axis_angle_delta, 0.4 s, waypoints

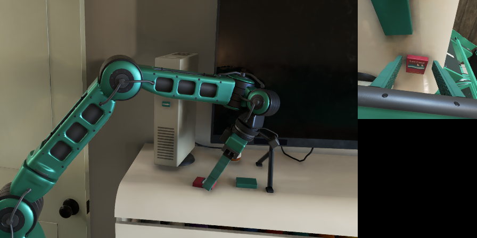R 681 -397 20, -19 43 -88, -92 -40 0, 73. Camera -205 -1046 478, 73 64 -25, 67 -74 3

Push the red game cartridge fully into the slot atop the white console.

position: 0.0 0.1 -0.3; rotation: -0.67 -0.19 -0.71 0.7; gripper: 3.3
